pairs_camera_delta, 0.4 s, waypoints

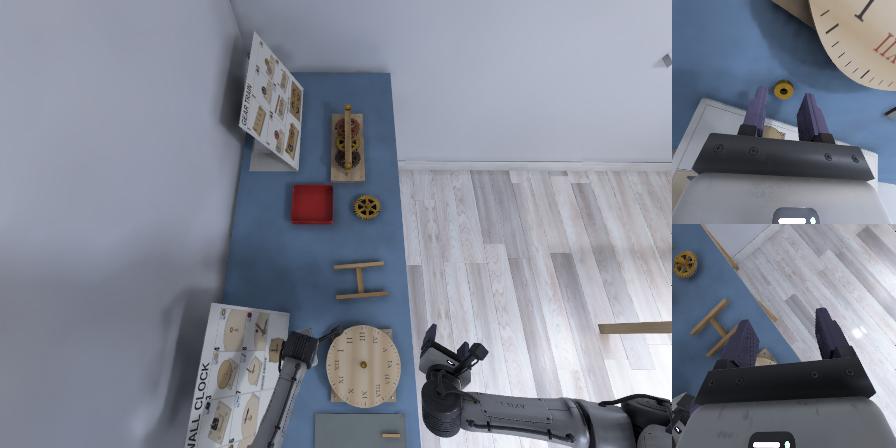R 266 281 696, 38 -39 84, 87 47 -18, 71. L -85 368 864, 0 36 93, 26 90 -35, 39. Base. Head 0 69. Camera 984, 0 -36 -93

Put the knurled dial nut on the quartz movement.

R: position x=+0 y=+0 z=+0 rotation rx=-0.1 ry=-0.1 rz=-0.1 | L: position x=+0 y=+12 z=+29 rotation rx=-0.1 ry=+0.3 rz=+0.3 | base forward=+0 left=+0 turn_left=+0.0
